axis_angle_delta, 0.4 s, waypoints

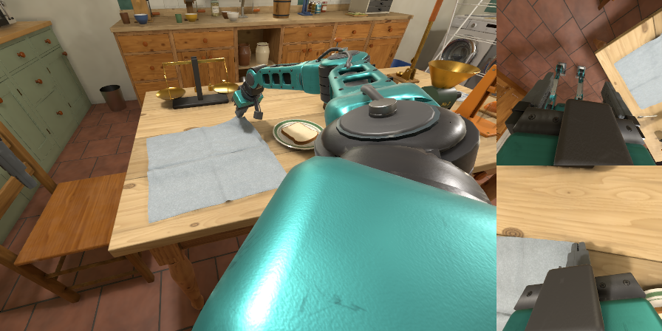R 487 -704 54, 51 -25 -82, -44 -90 0, 2. L 451 -42 242, 0 0 -100, 0 -100 0, 94. Camera 82 -73 447, 37 -65 -67, -87 -50 0

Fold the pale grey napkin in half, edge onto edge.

right position: 0.2 0.9 0.3; rotation: -0.11 0.21 0.97 2.1; gripper: 0.2
